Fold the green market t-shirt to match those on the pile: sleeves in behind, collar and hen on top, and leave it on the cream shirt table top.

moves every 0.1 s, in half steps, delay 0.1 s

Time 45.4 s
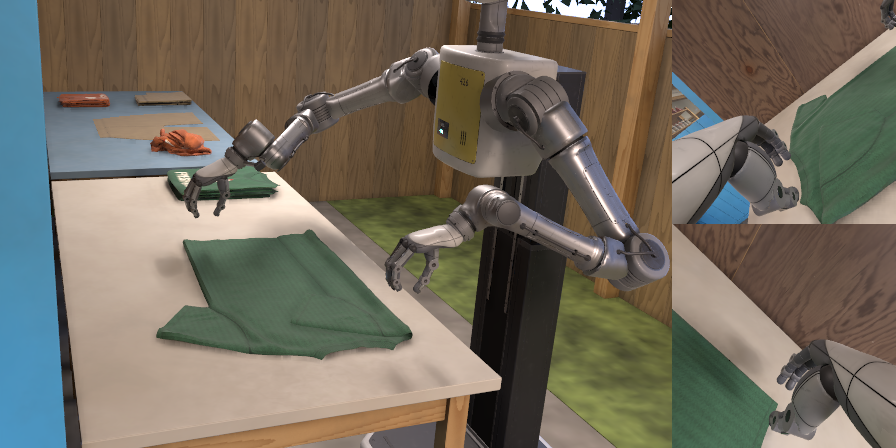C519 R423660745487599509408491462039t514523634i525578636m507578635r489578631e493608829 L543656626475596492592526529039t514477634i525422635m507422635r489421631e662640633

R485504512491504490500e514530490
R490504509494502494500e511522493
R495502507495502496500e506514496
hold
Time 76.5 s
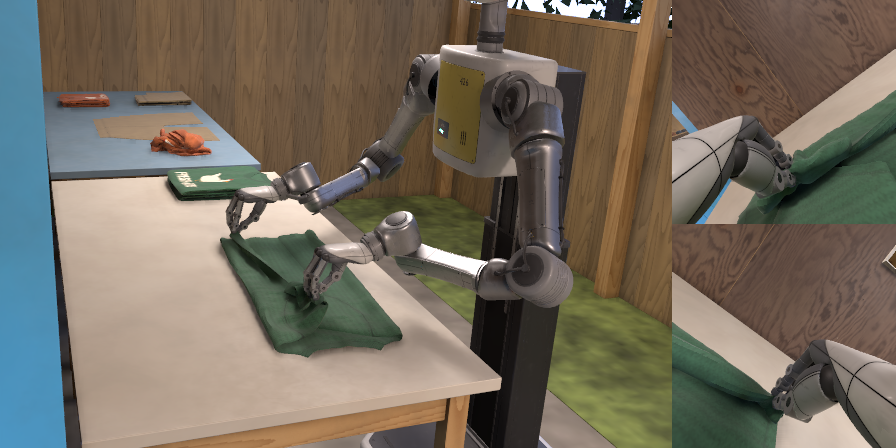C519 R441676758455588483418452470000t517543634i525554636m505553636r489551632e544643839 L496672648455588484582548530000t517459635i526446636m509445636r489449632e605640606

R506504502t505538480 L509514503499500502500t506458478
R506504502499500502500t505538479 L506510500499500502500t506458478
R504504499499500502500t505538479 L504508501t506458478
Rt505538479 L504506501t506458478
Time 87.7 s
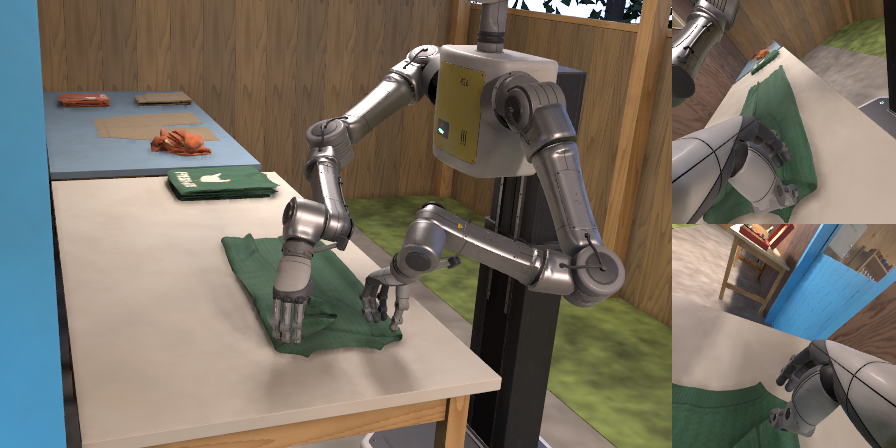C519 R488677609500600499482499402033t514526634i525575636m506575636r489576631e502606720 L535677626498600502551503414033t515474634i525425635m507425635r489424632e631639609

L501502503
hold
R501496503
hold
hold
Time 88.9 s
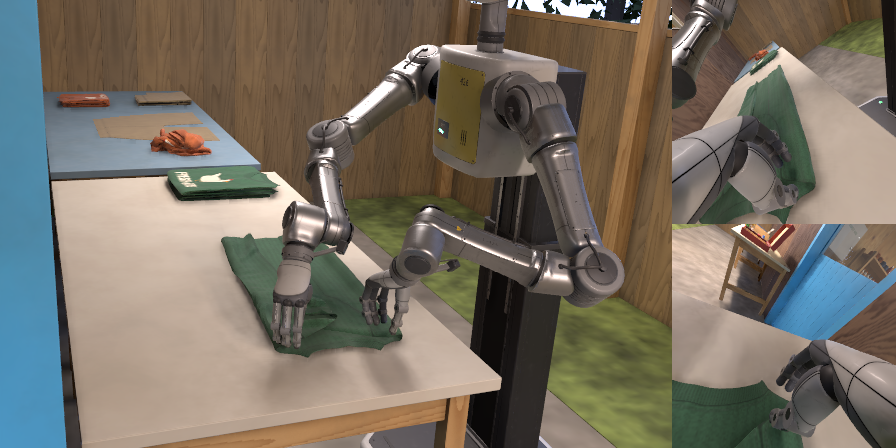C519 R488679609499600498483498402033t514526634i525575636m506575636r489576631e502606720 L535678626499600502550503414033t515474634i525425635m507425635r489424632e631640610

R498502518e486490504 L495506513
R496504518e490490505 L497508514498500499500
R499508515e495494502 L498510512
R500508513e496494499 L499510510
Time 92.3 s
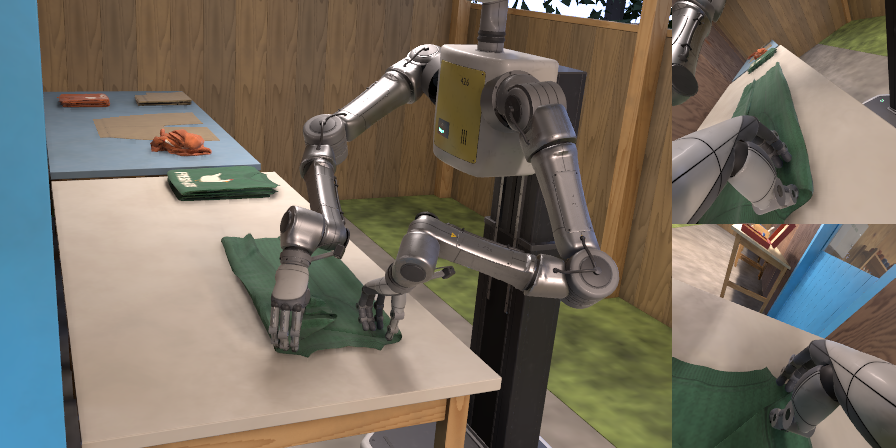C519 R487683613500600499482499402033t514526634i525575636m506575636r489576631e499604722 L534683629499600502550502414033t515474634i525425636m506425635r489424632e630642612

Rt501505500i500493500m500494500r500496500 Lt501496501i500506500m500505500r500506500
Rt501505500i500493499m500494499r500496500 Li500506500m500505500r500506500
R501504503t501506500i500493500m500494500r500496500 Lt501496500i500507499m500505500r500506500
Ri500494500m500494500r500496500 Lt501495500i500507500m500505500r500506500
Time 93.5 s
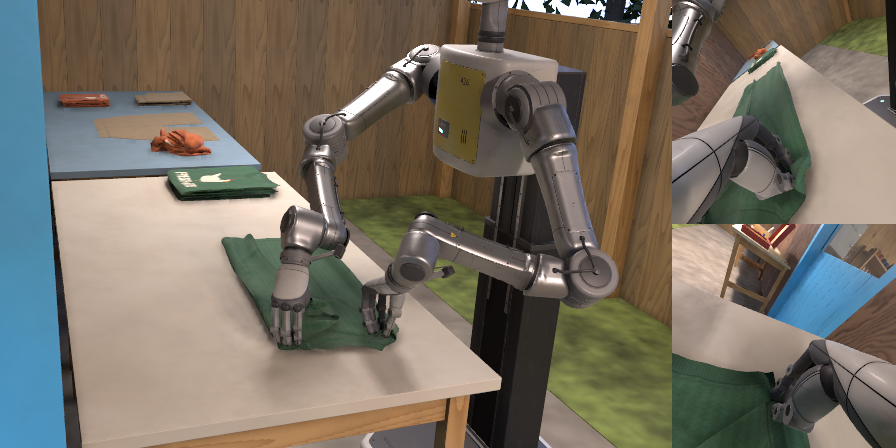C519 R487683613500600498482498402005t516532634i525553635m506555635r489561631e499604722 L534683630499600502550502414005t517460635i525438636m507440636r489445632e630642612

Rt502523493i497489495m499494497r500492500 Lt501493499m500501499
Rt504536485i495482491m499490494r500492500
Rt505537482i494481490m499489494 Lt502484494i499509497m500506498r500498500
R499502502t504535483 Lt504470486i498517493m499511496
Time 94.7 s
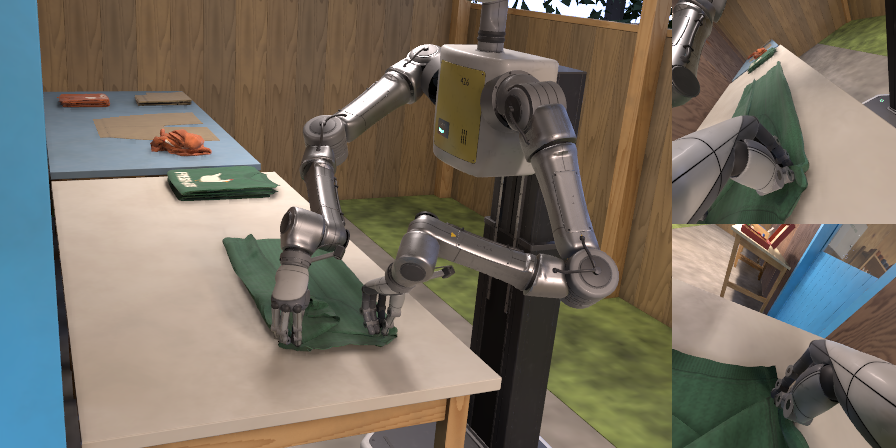C519 R487683613500600498482498402000t518547631i526552635m503549634r489549630e499604722 L534683629499600502550502414000t518453634i521439635m507442635r489447632e630642612

Rt503529485 Lt505464480
Rt503529485 Lt505464480
Rt503529485 Lt505464480
Rt503529484m502491495 Lt505464480
Rt503529484 Lt505464480
Rt503529485 Lt505464480
Rt503528485m499490494 Lt505464480
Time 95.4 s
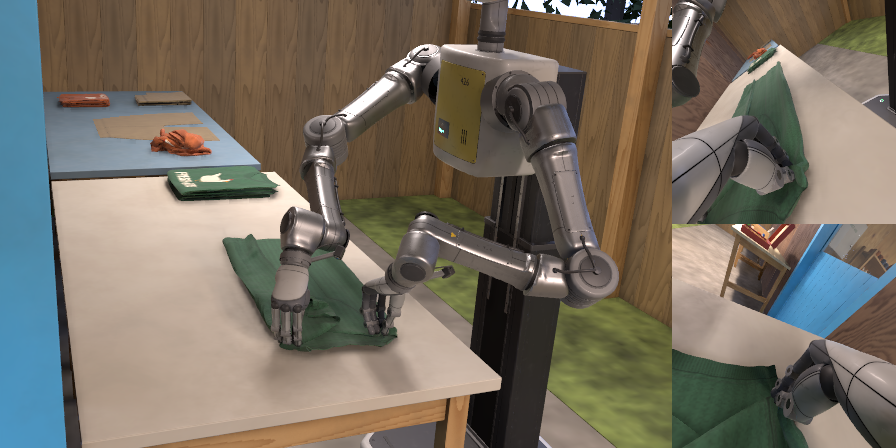C519 R487683613500600498482498402000t518548631i526553635m506550635r489551631e499604722 L534683629499600502550502414000t518453634i521439635m507442635r489447632e630642612

Rt503528485 Lt505464480
Rt503528485 Lt505464480
Rt503528485 Lt505464480
Rt503528485 Lt505464480
Rt503528485 Lt505464480
Rt503528485 Lt505464480
Rt503528485 Lt505464480
Rt503529484 Lt505464480
Rt503529484 Lt505464480
Rt503529484 Lt505464480
Rt503529484 Lt505464480
Rt503529484 Lt505464480
Rt503529484 Lt505464480
Rt503529484 Lt505464480
Rt503529484 Lt505464480
R501498504t503529484 L499498502500500500500t505464480
R500490506500498500500t503529484 L501490504502502501500t505464480
R497480509t503529484 L499480508504504501500t505464480
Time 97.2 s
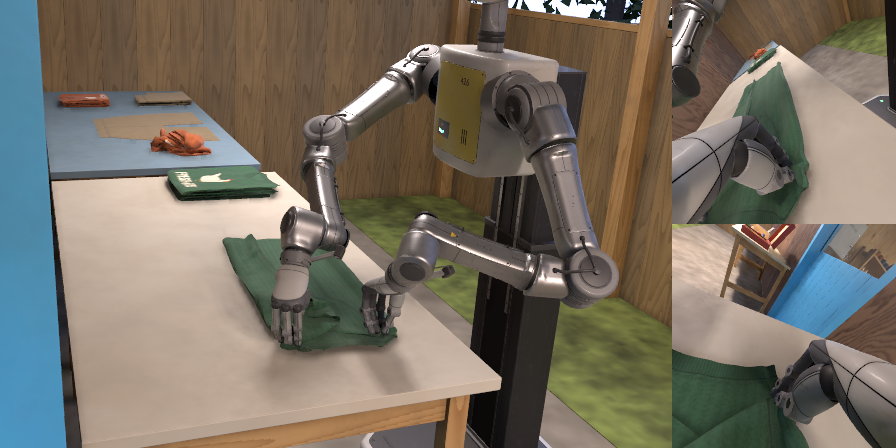C519 R487683613500600498483498402000t518547632i526552635m507550635r489551631e499604722 L534683629499600502550502413000t518453634i521439635m507442635r489447632e630642612

R495468513500498500500t503529484 L498470512503504503500t505464480
R496462518503496499500t503529484 L496464518503502503500t505464480
R494462523503496499500t503529484 L495464521506502502500t505464480
R493464525502496501500t503529484 L493464525506504502500t505464480
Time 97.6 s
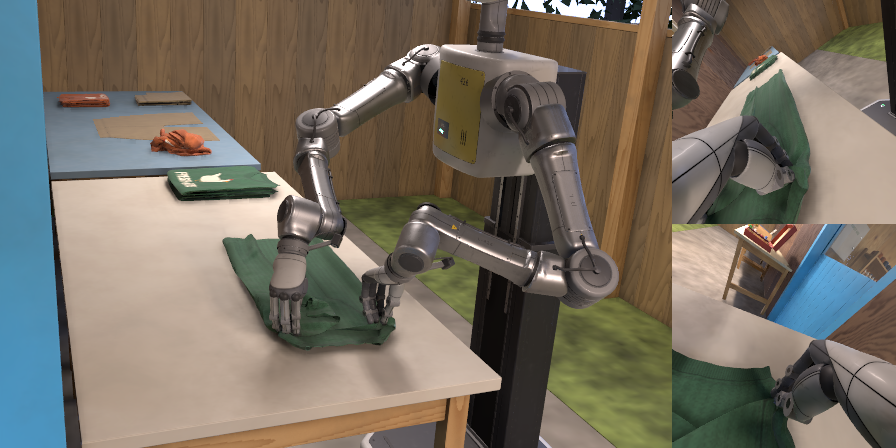C519 R486677615500600499485499401000t518547632i526553635m507550635r489551631e495601725 L533677632497600505548506412000t518453634i521439635m507442635r489447632e629641611

R492468529502496501500t503529484 L493468527503504503500t505464480
R493472527t503529484 L494474528504504501500t505464480
R493478525501498498500t503529484 L496480524504502501500t505464480
R496486518t503529484 L497486516t505464480
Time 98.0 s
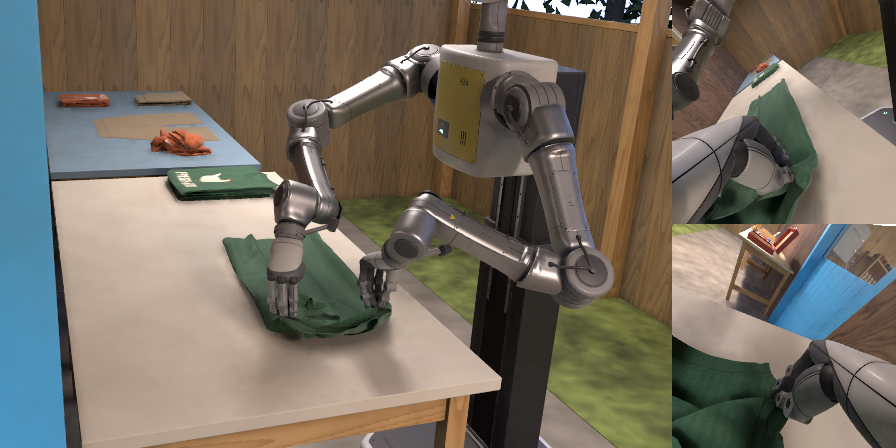C519 R484671621500600500487500401000t518547632i526553635m507550635r489551631e488596731 L531671637496600508545509411000t518453634i521439635m507442635r489447632e627641610

Rt503529484 L499494508t505464480
Rt503529484 L501498504t505464480
Rt503529484 Lt505464480
Rt503529484 Lt505464480
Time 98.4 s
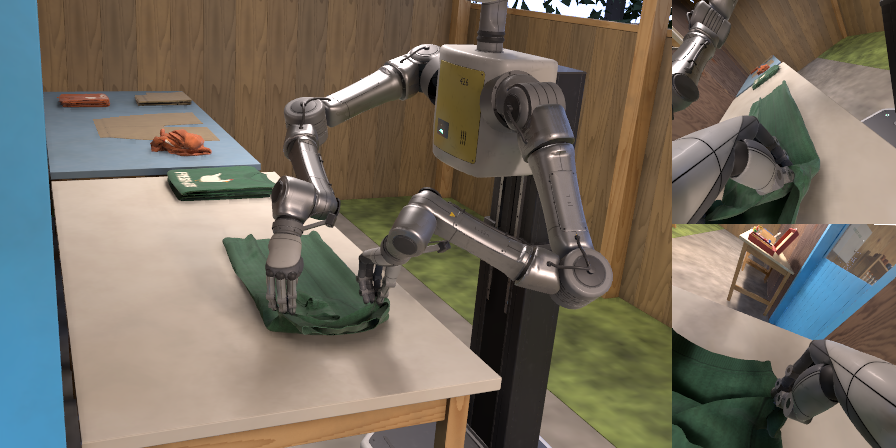C519 R483670622500600500488500401000t518547632i526553635m507549635r489551631e487595733 L531669639495600509545510411000t518453634i521439635m507442635r489447632e626641610

Rt503529484 Lt505464480
Rt503529484 Lt505464480
Rt503529484 Lt505464480
Rt503529484 Lt505464480
Rt503529484 Lt505464480
Rt503529484 Lt505464480
Rt503529484 Lt505464480
R499492508t503529484 L500494506502502501500t505464480e492506504
R495480520500498500500t503529484 L496480518502504501500t505464480
R492468529500496500500t503529484 L492470529502506501500t505464480
R492464535498494499500t503529484e474472531 L492466533502508501500t505464480
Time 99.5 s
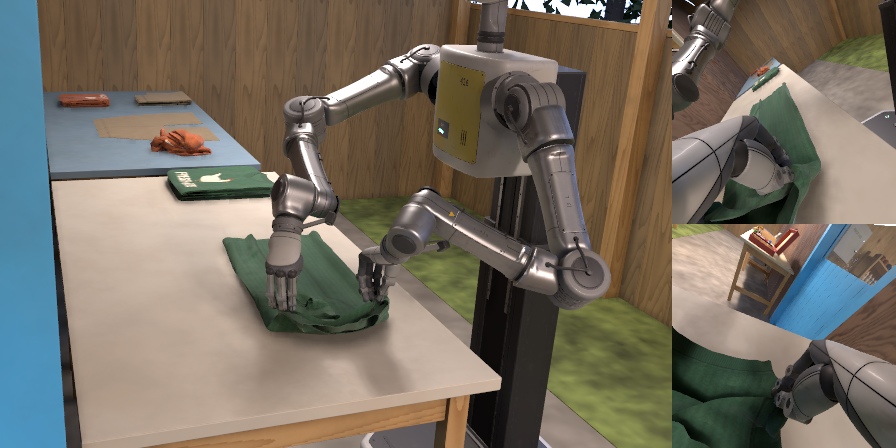C519 R483669623500600500488500401000t518547632i526553635m507549635r489551631e485594734 L530669639495599510544511411000t518453634i521439635m507442635r489447632e624642610

R490464539t503529484e473472535 L492464535504508501500t505464480
R490464541497496501500t503529484e474474537 L490464539506508502500t505464480
R489464543497494501500t503529484 L489464543506508502500t505464480
R488464547498494499500t503529484 L488466547504510501500t505464480
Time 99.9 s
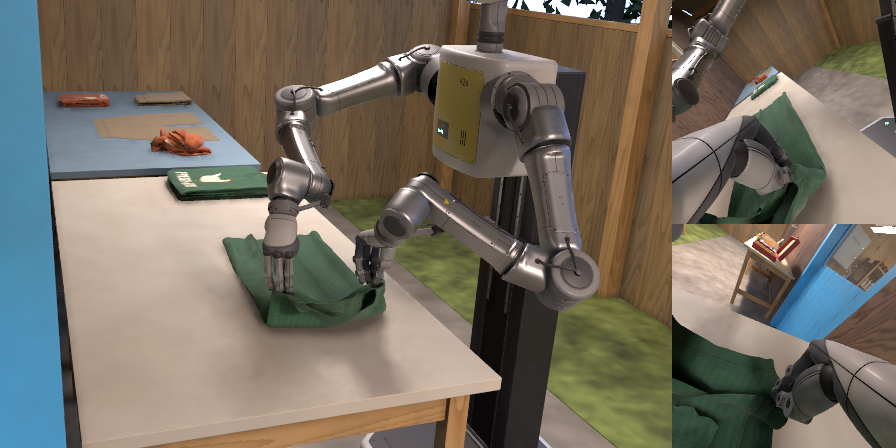C519 R481662630500600499491499400000t518547632i526553635m507549634r489551631e479589743 L528662646495599512539513409000t518453634i521439636m507442635r489447632e619642609

R486466552498494499500t503529484 L486466550504510501500t505464480
R484468558498494499500t503529484 L485468554504510501500t505464480
R484470562496492499500t503529484 L483470560504510501500t505464480e444512510
R483472566494490500500t503529484 L481470565502510501500t505464480e437512516
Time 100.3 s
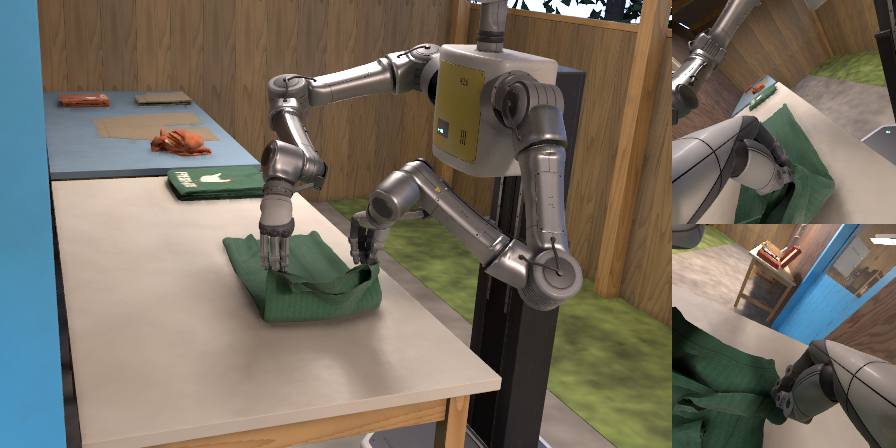C519 R477654640499600497496497400000t518547632i526553635m507549634r489551631e474584755 L525654656495599515533516407000t518453634i521439636m507442635r489447632e610642609

R481472572492490499500t503529484 L482472570498510499500t505464480e430510518
R480474576492490497500t503529484 L481474572496510499500t505464480e429506520
R479480577492490497500t503529484 L480478574498508499500t505464480e428508523
R480486576492490499500t503529484 L480484574498508499500t505464480e432508529
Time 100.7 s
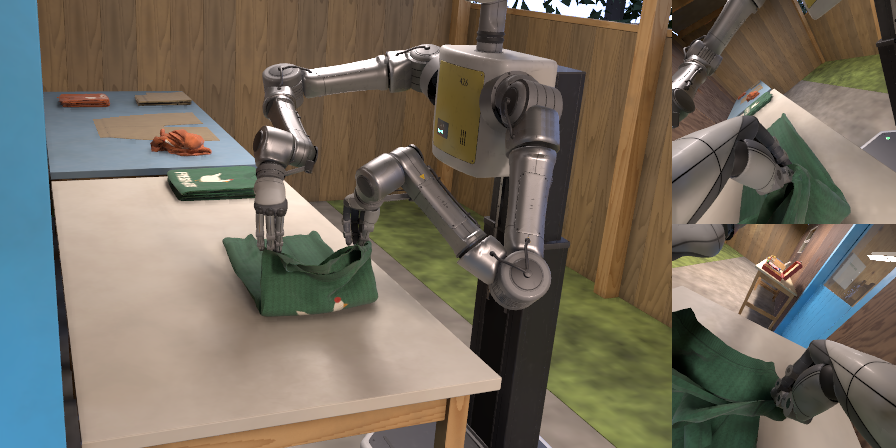C519 R473648656500600491503491400000t518547632i526553635m507549634r489551631e470579771 L520648672497599515525515404000t518453634i521439636m507442635r489447632e596644612

R482492574492490499500t503529484 L480490574497506501500t505464480e435508534
R481496572492490497500t503529484 L481494572496504501500t505464480e441506536
R482500570492490497500t503529484 L482498568494502500500t505464480e444506539
R482498564492490499500t503529484 L484498562494500500500t505464480e448506539
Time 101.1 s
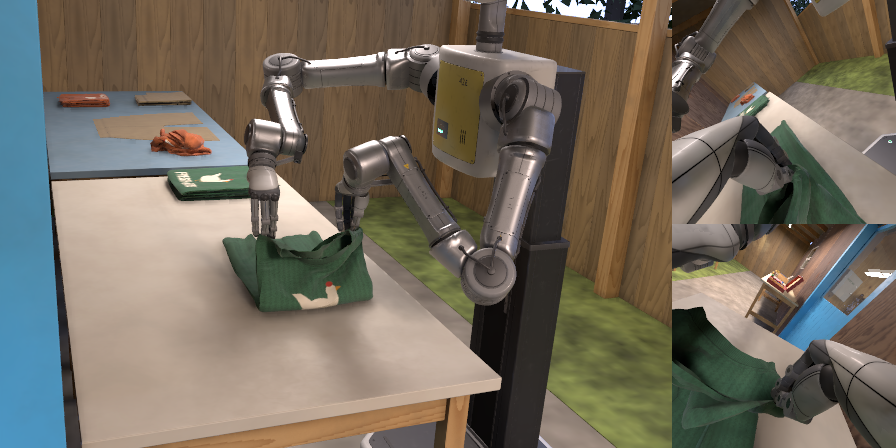C519 R468646671502599484511484402000t518547632i526553635m507549634r489551631e469574787 L516646687498599512520513403000t518453634i521438636m507442635r489447632e582646619

R485498560492492499500t503529484 L486498559496500501500t505464480e452504538
R484498556494492498500t503529484 L487498555496500499500t505464480e455502537
R488500553494492498500t503529484 L488498553496500499500t505464480
R489498549494494498500t503529484 L487498548496500501500t505464480
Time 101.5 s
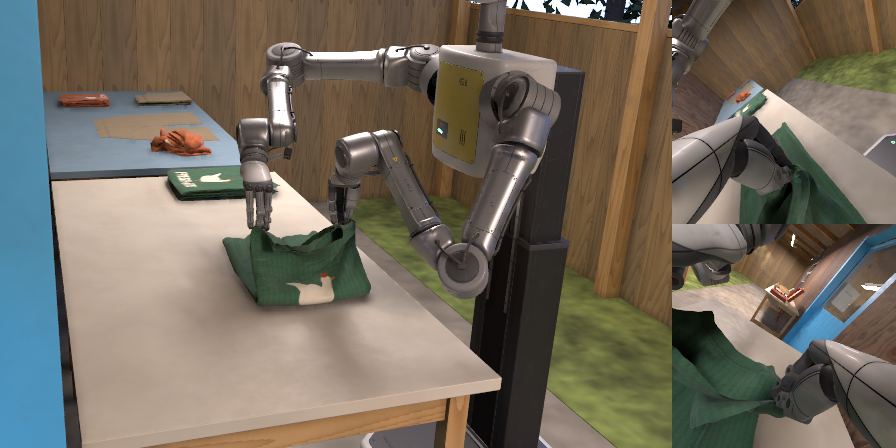C519 R464646684503598478517478404000t518547632i526553635m507549634r489551631e470569799 L512646700499600508520508402000t518453634i521438636m507442635r489447632e572647628

R490498545496494499500t503529484 L488498545496500501500t505464480
R491498543496494499500t503529484 L491498543496500501500t505464480
R494498536496494499500t503529484 L492498535t505464480
Rt503529484 L498498518t505464480
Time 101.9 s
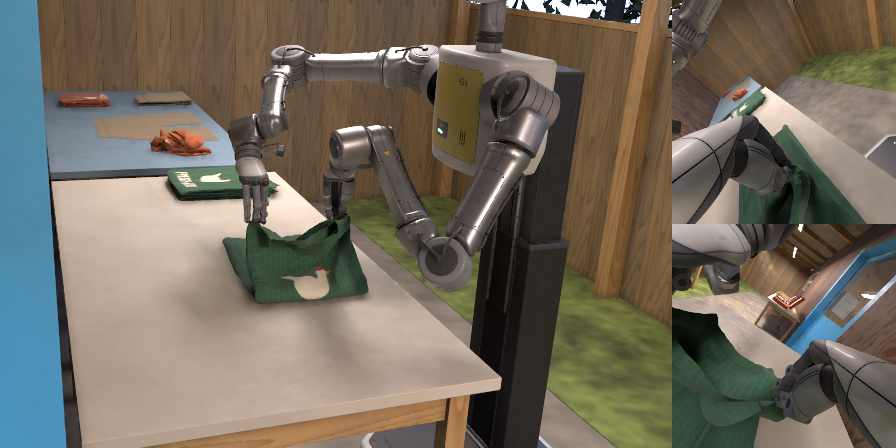C519 R461646694505596474521474406000t518547632i526553635m507549634r489551631e473572809 L509646710499600504520504402000t518453634i521439636m507442635r489447632e564646634

R501498503t503529484 Lt505464480
Rt503529484 Lt505464480
Rt503529484 Lt505464480
Rt503529484 Lt505464480
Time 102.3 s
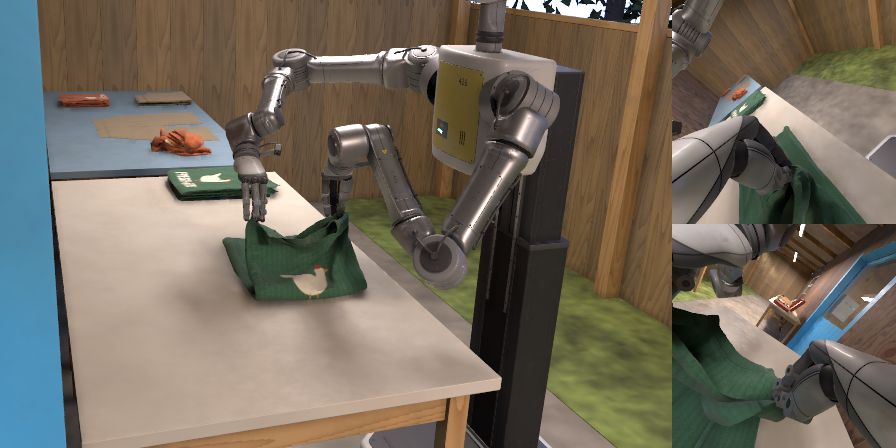C519 R461646696506596474522473406000t518547632i526553635m507549634r489551631e474574811 L509646712499600504520504402000t518453634i521439636m507442635r489447632e562646636

Rt503529484 Lt505464480
R501500496t503529484e497500490 Lt505464480
Rt503529484e496498488 Lt505464480
Rt503529484 L503498497t505464480
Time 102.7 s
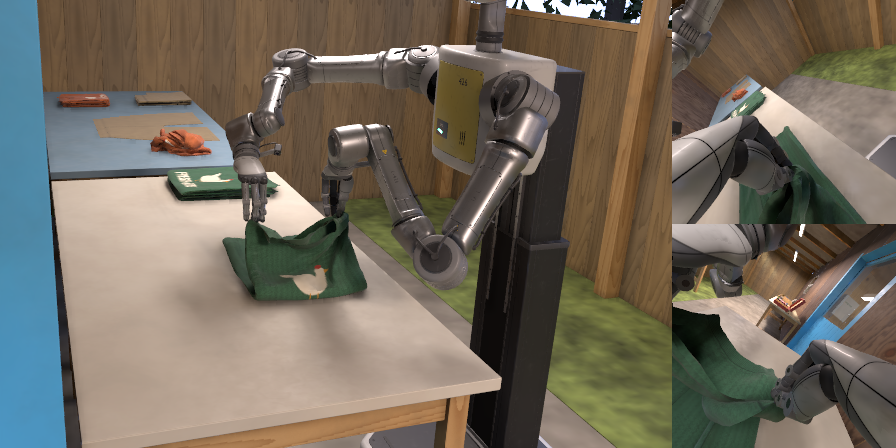C519 R460646696506596474522473406000t518547632i526553635m507549634r489551631e474574811 L509646712499600504520504402000t518453634i521439636m507442635r489447632e563646636

Rt503529484 Lt505464480
Rt503529484 Lt505464480
Rt503529484 Lt505464480
Rt503529484 Lt505464480
Rt503529484 Lt505464480
Rt503529484 Lt505464480
Rt503529484 Lt505464480
Rt503529484 Lt505464480
Rt503529484 Lt505464480
Rt503529484 Lt505464480
Rt503529484 Lt505464480
Rt503529484 Lt505464480
Rt503529484 Lt505464480
Rt503529484 Lt505464480
Rt503529484 Lt505464480
Rt503529484 Lt505464480
Rt503529484 Lt505464480
Rt503529484 Lt505464480
Rt503529484 Lt505464480
Rt503529484 Lt505464480
Rt503529484 Lt505464480
Rt503529484 Lt505464480
Rt503529484 Lt505464480
Rt503529484 Lt505464480
Rt503529484 Lt505464480
Rt503529484 Lt505464480
Rt503529484 Lt505464480
Rt503529484 Lt505464480
Rt503529484 Lt505464480
Rt503529484 Lt505464480
Rt503529484 Lt505464480
Rt503529484 Lt505464480
Rt503529484 Lt505464480
Rt503529484 Lt505464480
Rt503529484 Lt505464480
Rt503529484 Lt505464480
Rt503529484 Lt505464480
Rt503529484 Lt505464480
Rt503529484 Lt505464480
Rt503529484 Lt505464480
Rt503529484 Lt505464480
Rt503529484 Lt505464480
Rt503529484 Lt505464480
Rt503529484 Lt505464480
Rt503529484 Lt505464480
Rt503529484 Lt505464480
Rt503529484 Lt505464480
Rt503529484 Lt505464480
Rt503529484 Lt505464480
Rt503529484 Lt505464480
R502500505t503529484 L501500504498498499500t505464480
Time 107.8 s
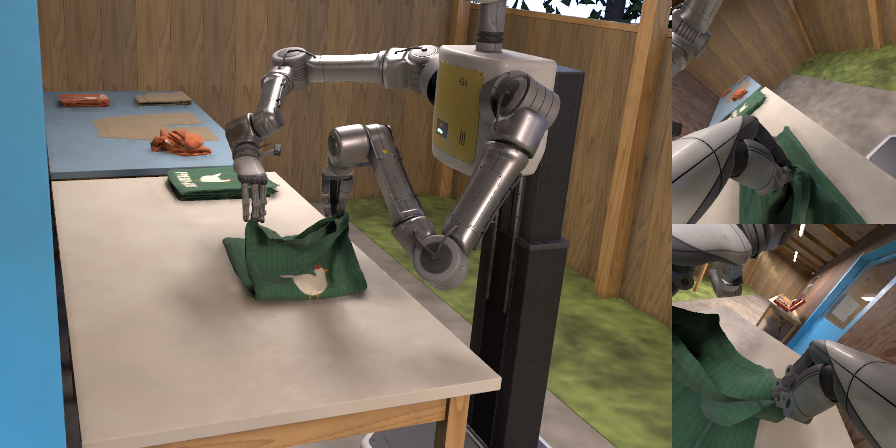C519 R460646696506596474522473406000t518547632i526553635m507549634r489551631e474573810 L509646712499600504520504402000t518453634i521439636m507442635r489447632e563646636

R497502520496498499500t503529484 L497502520494498498500t505464480
R494504536492496497500t503529484 L492504535492498499500t505464480e473496533
R490506545492494499500t503529484 L488506545492498499500t505464480e469494534
R490508547492494499500t503529484 L490506547492498499500t505464480e459482520
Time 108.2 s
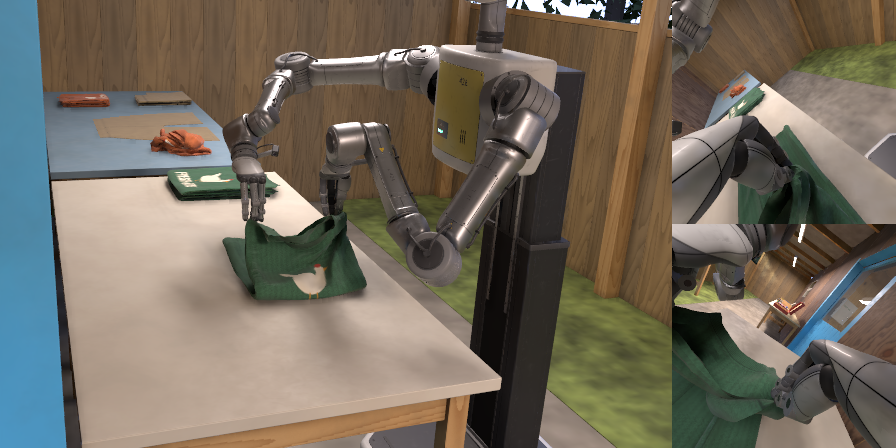C519 R459647701508595471524470408000t518547632i526553635m507549634r489551631e475577814 L507647717500600500522500402000t518453634i521439636m507442635r489447632e559646639

R489510549492494497500t503529484 L487508548490498499500t505464480e449470507
R486512550491492497500t503529484 L486512550490498499500t505464480e444460508
R485516554491492497500t503529484 L487516555491498497500t505464480e440454508
R485518560489492496500t503529484 L486518559488496498500t505464480e433446510
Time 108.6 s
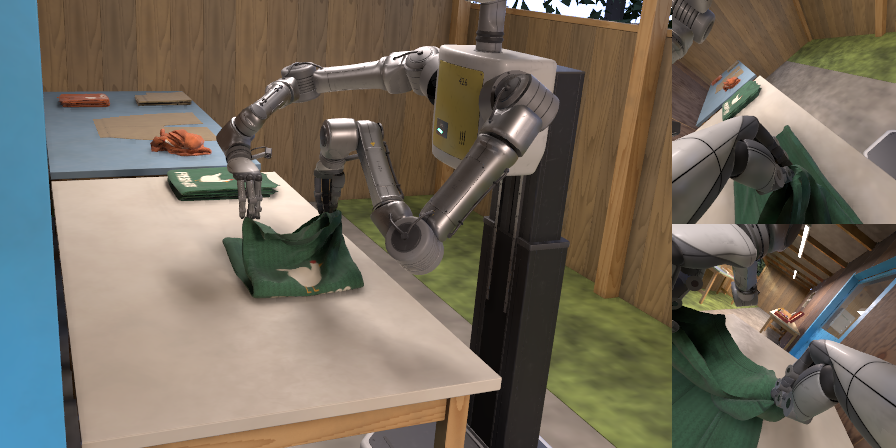C519 R456649712511593465528463411000t518547632i526553635m507549634r489551631e480584823 L504650728502600492523492403000t518453634i521439636m507442635r489447632e549640643

R484520562489492496500t503529484 L484520562488496498500t505464480e432442518
R484524564489492496500t503529484 L482522564488498498500t505464480e444456539
R482530562491492497500t503529484 L482528562488498498500t505464480
R483534560491494495500t503529484 L485532560488496498500t505464480
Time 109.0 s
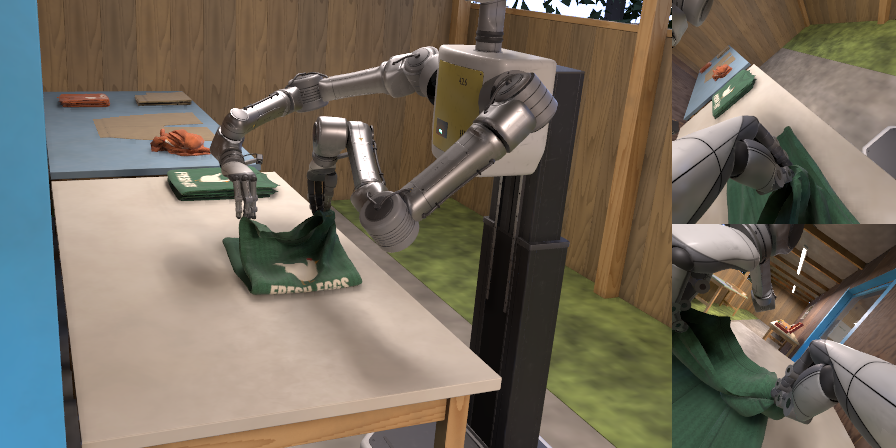C519 R452655725515589457532455417000t518547632i526553635m507549634r489551631e486592829 L500655741505598482524481405000t518453634i521438636m507442635r489447632e535629648

R485534554491494495500t503529484 L486532557490496499500t505464480
R486534552492494497500t503529484 L488534553491498497500t505464480
R487534548492496497500t503529484e504526489 L487532548490498499500t505464480e473474552
R488530545493496495500t503529484 L488530545490498499500t505464480e466460543
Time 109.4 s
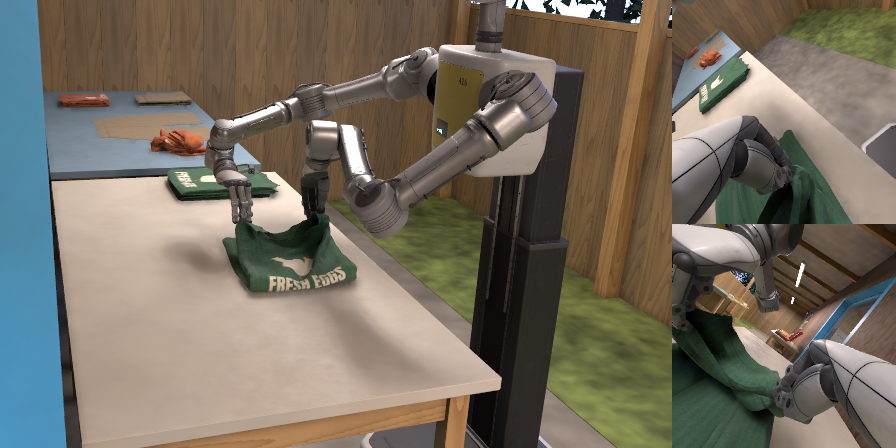C519 R448662737520585452534448422000t518548632i526553635m507549634r489551631e489600830 L496663753508596473526472407000t518453634i521438636m507442635r489447632e531627662

R489528538495496496500t503529484 L488526540492498499500t505464480e467456539
R490526535496496499500t503529484 L492524535492498497500t505464480e471456539
R493522532496498499500t503529484 L493522532492498499500t505464480e475458540
R495518526496498499500t503529484 L493520525492498499500t505464480e480464538
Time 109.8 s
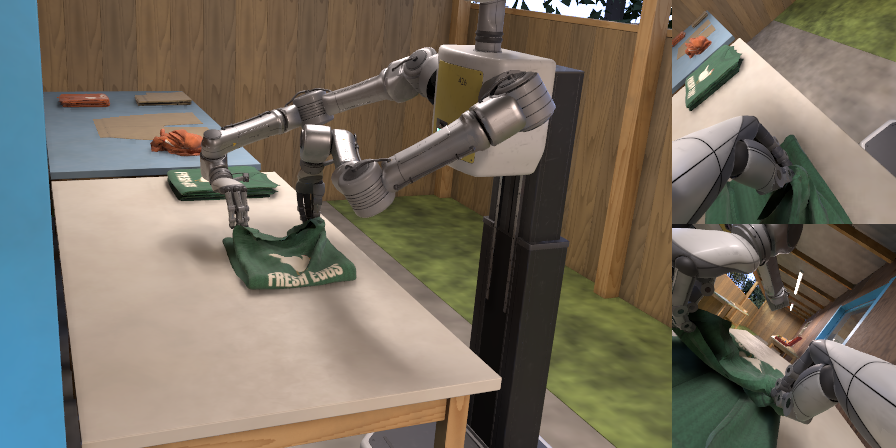C519 R446668746523583448535444425000t518548632i526553635m507549634r489551631e490604828 L494669761511593466526464410000t518453634i521438636m507442635r489447632e524618672

R499510515t503529484 L497510514t505464480e488480521
R501502503t503529484 L501500504t505464480e495492507
Rt503529484 Lt505464480
Rt503529484 Lt505464480
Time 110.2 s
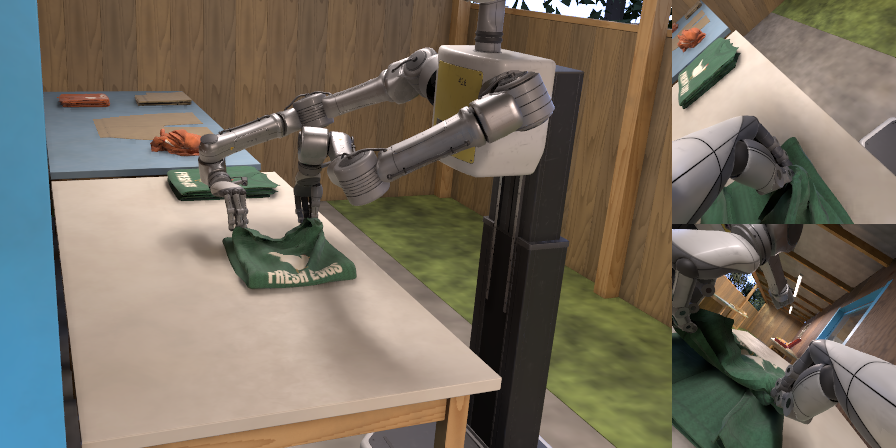C519 R445671748524582447535442426000t518548632i526553635m507549634r489551631e490606826 L493671764511592463527462412000t518453634i521438636m507442635r489447632e521613676

Rt503529484 Lt505464480
Rt503529484 Lt505464480
Rt503529484 Lt505464480
Rt503529484 Lt505464480
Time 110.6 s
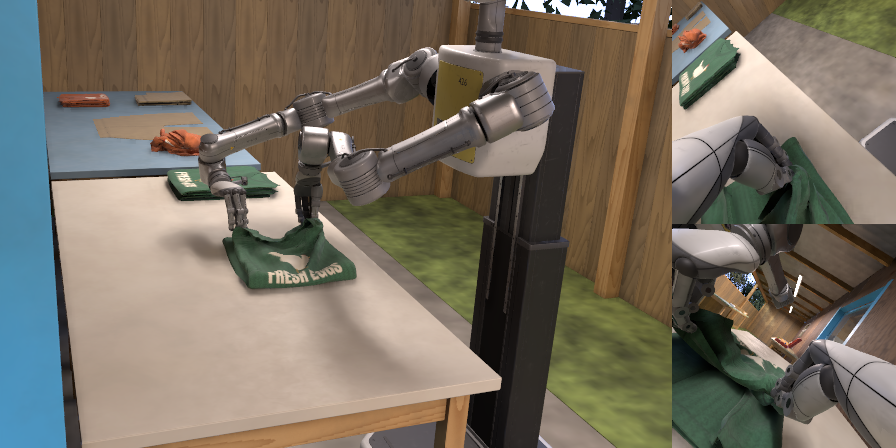C519 R445671748524582448535442426000t518548632i526553635m507549634r489551631e490606826 L493671764511593464527462412000t518453634i521438636m507442635r489447632e521613676

Rt503529484 Lt505464480
Rt503529484 Lt505464480
Rt503529484 Lt505464480
Rt503529484 Lt505464480
Rt503529484 Lt505464480
Rt503529484 Lt505464480
Rt503529484 Lt505464480
Rt503529484 Lt505464480
Rt503529484 Lt505464480
Rt503529484 Lt505464480
Rt503529484 Lt505464480
Rt503529484 Lt505464480
Rt503529484 Lt505464480
Rt503529484 Lt505464480
Rt503529484 Lt505464480
Rt503529484 Lt505464480
Rt503529484 Lt505464480
R502498501t503529484 L504500499t505464480
R499502502t503529484 L504504501t505464480e496492505
R497506503t503529484 L504506506t505464480e493486508
R495510502t503529484 L506508508498498499500t505464480e491482514
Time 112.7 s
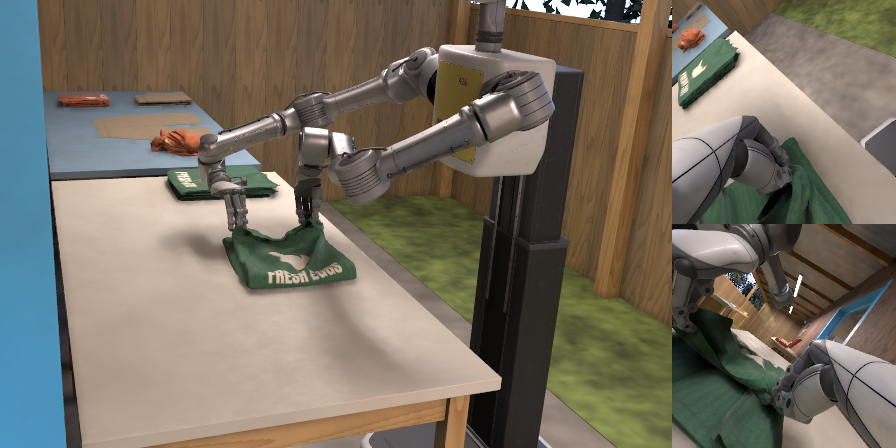C519 R445671749524582448535442426000t518548632i526553635m507549634r489551631e490606826 L493671764511592464527462412000t518453634i521438636m507442635r489447632e521613676

R492512504501500498500t503529484 L507512509t505464480e494486517
R492514506t503529484 L506512508498500499500t505464480e494486517
R494512504500500500500t503529484 L506512508t505464480e495486515
R497510503t503529484 L506510506t505464480e493486514
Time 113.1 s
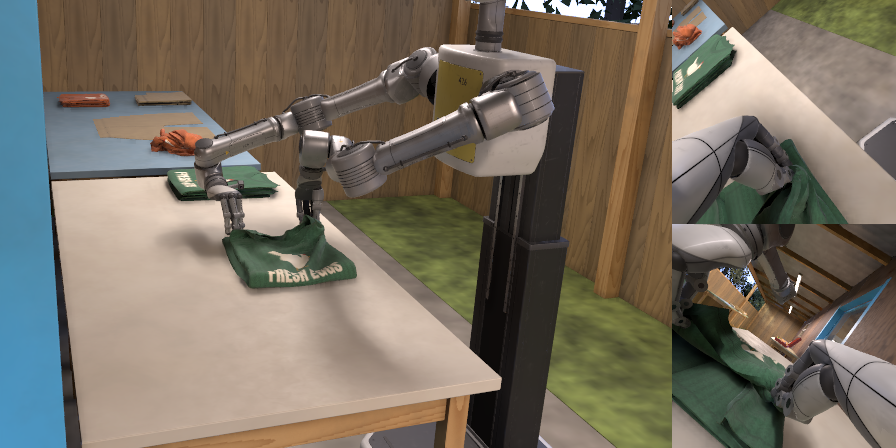C519 R442675750525581448534442426000t518548632i526553635m507549634r489551631e489608822 L494674766512592462527460412000t518453634i521438636m507442635r489447632e519609679

R497504501500500500500t503529484 L507506505t505464480e494488511
Rt503529484 L504502501500500500500t505464480
R503498499t503529484 Lt505464480
Rt503529484 Lt505464480
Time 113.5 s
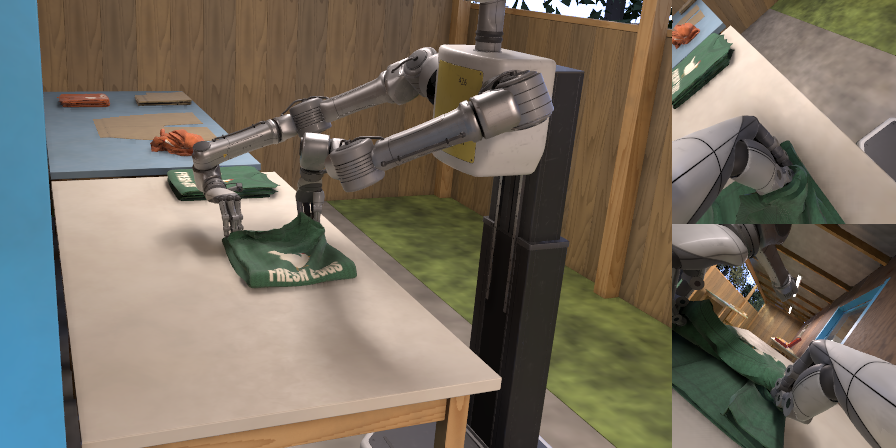C519 R442676750525581447534442426000t518548632i526553635m507549634r489551631e488609820 L494676767512592462527460412000t518453634i521438636m507442635r489447632e518607680

Rt503529484 Lt505464480
Rt503529484 Lt505464480
Rt503529484 Lt505464480
R503496499t503529484 Lt505464480
Rt503529484 Lt505464480
Rt503529484 Lt505464480
Rt503529484 Lt505464480
R505496498t503529484 Lt505464480
Rt503529484 Lt505464480
Rt503529484 Lt505464480
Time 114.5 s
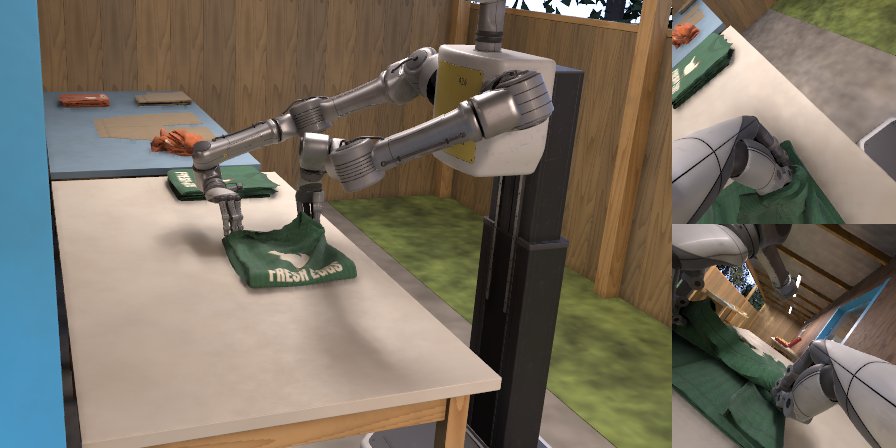C519 R442676750525581447534442426000t518548632i526553635m507549634r489551631e488609820 L494676767512592462527460412000t518453634i521438636m507442635r489447632e518607680

Rt502522488i495484492m499496496r500504501 Lt503471485i501519492m499508496r500496500
Rt499502498i498501499m500511501r500512501 Lt499494495i502504497m500495499r500488501
Rt496481502i501518500m502525502r500522500 Lt497518500i503488500m500485500r500475502
Rt496476503i502520500m500523503r500524501 Lt496524501i501484500m500486500r500482500
Ri500517500m499515501r500514499 Lt496525501i501484500m500485500r500492498
